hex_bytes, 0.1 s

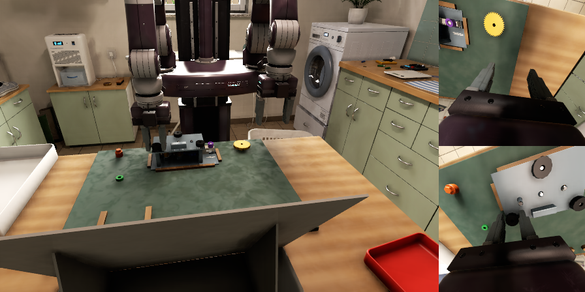R -176 358 634, 0 100 0, 100 0 9, 32. L 154 297 682, -2 100 0, 99 2 16, 70. Base. Camera 444, 0 49 87, 100 -1 0

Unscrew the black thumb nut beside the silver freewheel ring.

800800800801801AA3AA2800800800800800800412800800800
